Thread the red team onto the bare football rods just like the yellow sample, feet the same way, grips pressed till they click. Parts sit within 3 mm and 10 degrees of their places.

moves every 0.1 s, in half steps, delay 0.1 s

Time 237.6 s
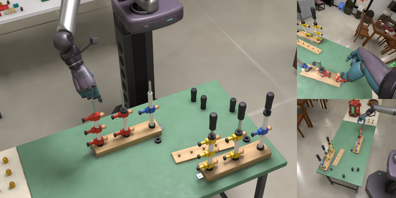C543 R443788568528595510533500405026t515518624i515575626m506543574r490540566l479539560e417719673

R672500515500526498500
R674516515500526498500
R672528517500526500500
R670542517498526500500
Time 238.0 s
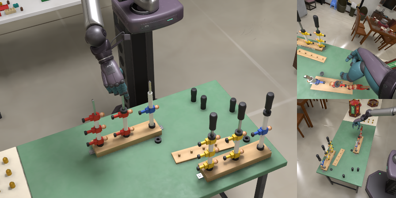C543 R470788569530595507519501402026t515518624i515575626m506543574r490541566l479539560e428705672

R666554516498526500500
R658566516498524500500
R648574515500522500500
R640578513500522500500
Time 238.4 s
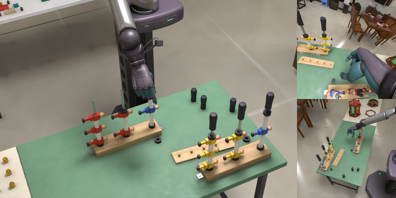C543 R497797571530595502505501400026t515518624i515575626m506543574r490541566l479539560e449695664

R636580512498522500500
R636580512498522502500
R640584513498522502500
R644588514498522502500
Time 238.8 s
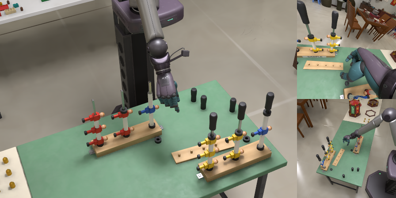C543 R519811573531595499493501400026t515518624i515575626m506543574r490541566l479539560e479693654

R646590512498522502500
R648592513498522502500
R650590513498522502500
R650592513500522502500
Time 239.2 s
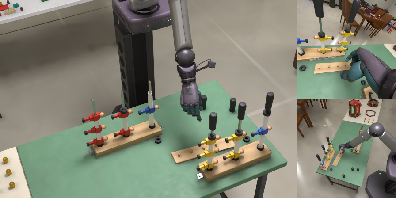C543 R542826574530595495480501402026t515518624i515575626m506543574r490541566l479539560e515703653

R650592515500522502500
R650592515498522500500
R648590515498520500500
R644586514498520500500
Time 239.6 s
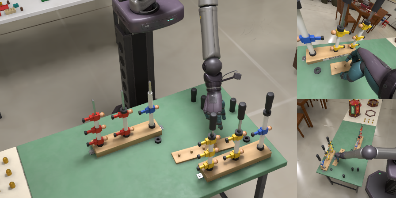C543 R565841576529595491468501405026t515518624i515575626m506543574r490541566l479539560e548724664

R628576513498518500500
R607566513498514500500
R577548510498510500500
R552534507500508500500
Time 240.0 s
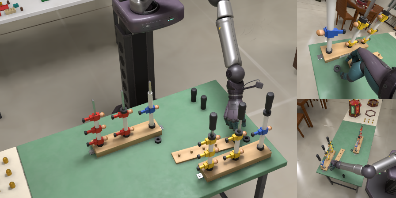C543 R586853577528595488459501409026t515518624i515575626m506543574r490541566l479539560e565752680

R528518505
R511508504500502500500
hold
hold
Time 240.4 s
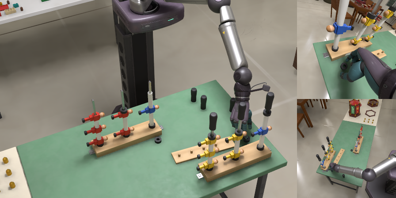C543 R591857578527595487457500410026t515518624i515575626m506543574r490541566l479539560e566762683

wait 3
R494496499
R492496497
hold
hold
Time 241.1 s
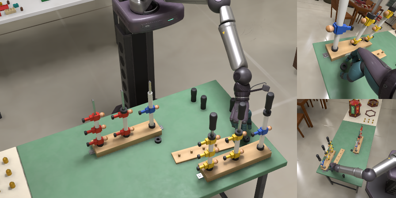C543 R590857577527595487457500410026t515518624i515575626m506543574r490541566l479539560e566762683

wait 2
R494502497
R494508491
R492518488498500498500
R494528491t500505500i500493500
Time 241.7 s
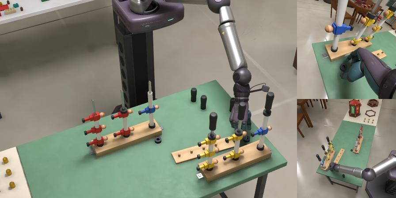C543 R590857577527595487457500410026t515518624i515575626m506543574r490541566l479539560e566762682

R495532495
R496534499t500505500i500493500
R496524501t500504500i500493500
Rt500504500i500493500
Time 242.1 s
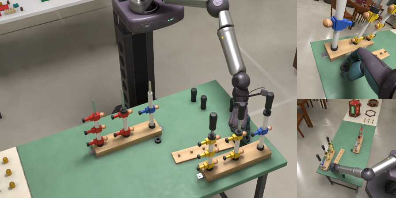C543 R590862575528595487457500410019t515523624i515569626m506543574r490541566l479539560e565766681

Rt500504500i501493500
R498502502t500503499i501494498
Rt501510497i502488496m500500498r500500498l500500498
Rt501517496i502483494m500500497r500500497
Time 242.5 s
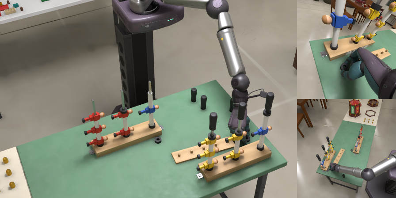C543 R589864575528595486457500410015t515524625i515565626m506543574r490541566l479539560e564768681

Rt501518495i502483494l501500497
Rt501518495m500500497r500500497
Rm500500497r500500497l501500498
Rm500500497l500500498
R494484501m500500497r500500497l500500498
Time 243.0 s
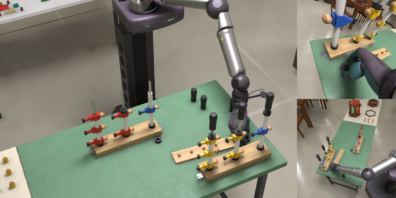C543 R589864575528595487457500410014t515525624i515563625m506544570r490540562l479539556e564768680

R486454501500502500500
R461422501500504500500t501515497i502486496m500500497r500501497l500501498
R423406500500508500500t501510498i501491498m500500497l500501498
R386402500500510500500t501508498i501493498m500500497r500501498l500501498
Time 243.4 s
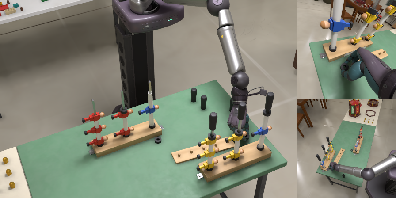C543 R588859575528595486456500410014t515525624i515563625m506544567r490540559l479540554e565762681

R364404502500512500500i501492498m500501498
R355406502500514500500r499501499l500501499
R353408504500514502500t501509499i501491498m500501499
R351408501500514502500t501508499i501492498r499501499
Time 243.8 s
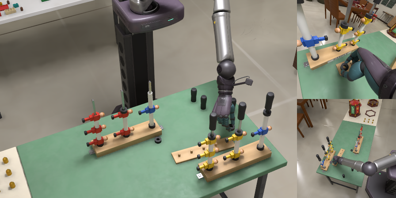C543 R568843575528595484450500413015t515525624i515564626m507545564r490541557l479541552e562741679

R351408501502514500500t501510498i501490497r500501499
R351406501502514500500t501508499i501492498
R351406501502514500500t501508498
R353406502500514500500
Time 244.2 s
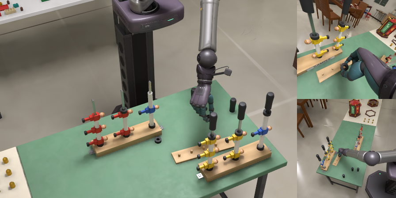C543 R545828575526595482444500417015t515525624i515564626m507545563r490542556l478541551e553721674

R353408502500514500500
R351408501500514500500
R352408500500514500500
R352408500500514500500
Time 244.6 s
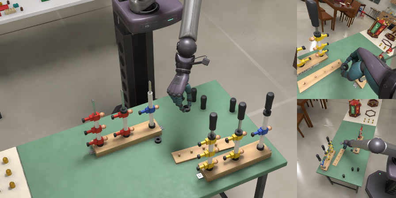C543 R522813575524595481437500422015t515525624i515564626m507545563r490543556l478541551e539704671

R351408501500514500500
R349412501500514500500
R347416501500514500500
R343428502500514500500
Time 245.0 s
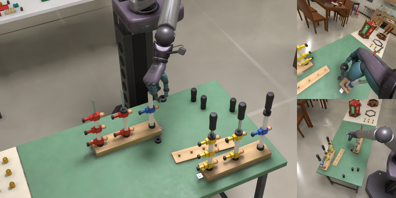C543 R498799574523595479432500427015t515525624i515564626m507545563r490543556l478541551e523692671

R339438501500514500500
R333454502500516502500
R329468500500516502500
R331482502500516500500
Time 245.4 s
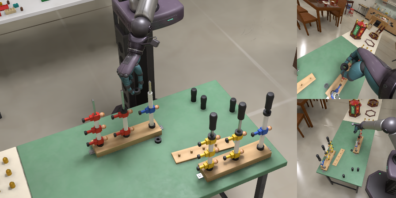C543 R472788574521595477426500433015t515525624i515564626m507545563r490543556l478541551e508685670

R331492500500516500500
R343496502500514500500
R364500502500514500500
R392500503
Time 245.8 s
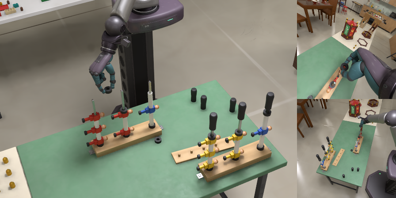C543 R446786574519595476420500439015t515525624i515564626m507545563r490543556l478541551e492685666

R422500504500508500500
R451498503
hold
R489498502498502502500
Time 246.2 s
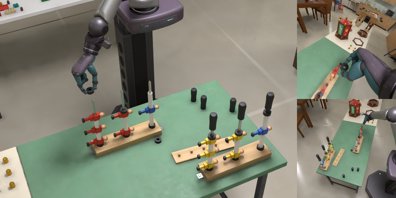C543 R431787574518595475418501443015t515525624i515564626m507545563r490543556l478541551e484686663

hold
hold
R502498502500500500500
hold
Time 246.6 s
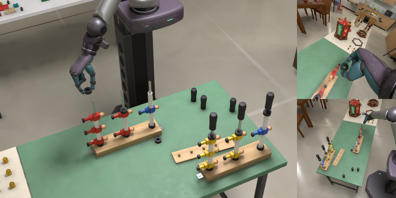C543 R429787574517595474417500444015t515525624i515564626m507545563r490543556l478541551e483686663

hold
R510500488
R519502475
R526504468
R523506472
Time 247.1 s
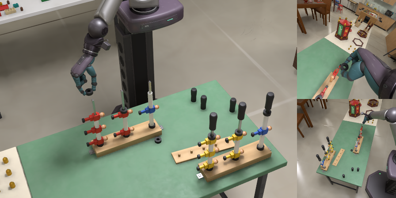C543 R431787571517595474417500444015t515525624i515564626m507545563r490543556l478541551e484687662

R515510484
R507514493
R502518498
R500520500
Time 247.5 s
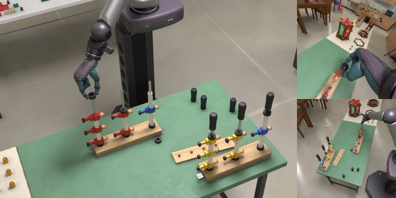C543 R434789568517595474417500444015t515525624i515564626m507545563r490543556l478541551e487689659

R500522502
R499526504
R499538504
R500554502
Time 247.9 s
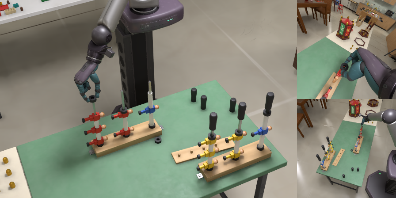C543 R434793568517595474417500444015t515525624i515564626m507545563r490543556l478541551e486691658

R500570502
R500580502
R499574504
R499560504t500506499i501494498
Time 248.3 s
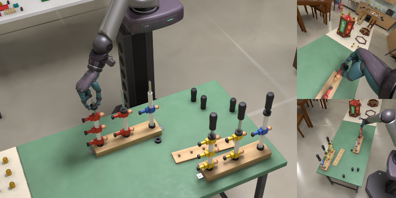C543 R434804568517595474417500444015t515525624i515564626m507545563r490543556l478541551e482694653

R499538504t500502500i500498500
R502522502t500499500i500501500
Rt500497500i500503500
Rt500495500i500505500
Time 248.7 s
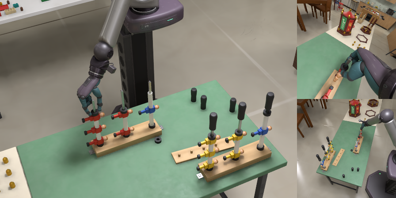C543 R434811568517595474417500444017t515523624i515566626m507545563r490543556l478541551e479698650

Rt500491500i500512500m500498503r500499502l500499502
Rt500495500i500509500m500500506r500498506l501498506
Rt500499500m500500506r500500505
Ri500500499m500500506r500499503l500499502
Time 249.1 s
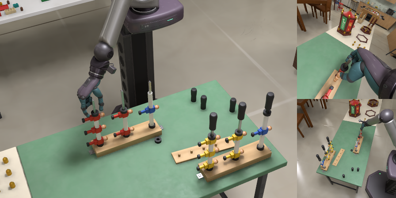C543 R434811568517595474417500444029t515516624i515576626m507544567r490541560l479540555e479698650

Rt500501500m500499505r500500502l500500502
Rm500499504r500500502
R503500505r500500502
Rr500500502l500500502
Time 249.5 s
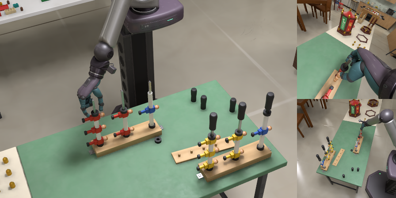C543 R434811568517595474417500444027t515518624i515575625m507543573r490541563l478539558e479698650

hold
Rr500500502
Rr500499501
Rr500499501l501500500
hold
R497484506
R494458513
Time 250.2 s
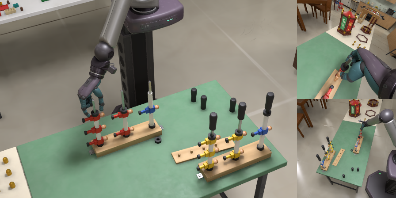C543 R434811568517595474417500444027t515518624i515575625m507543574r490540566l479539560e479698650

R484436530
R472432556
R480450578500496500500
R518480593500492500500
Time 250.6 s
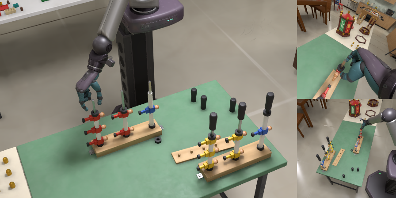C543 R432803572517595474417500444027t515518624i515575625m507543574r490540566l479539559e479693655

R568510594498486498500
R610534591498484498500
R631546585498482498500
R642552583498480498500
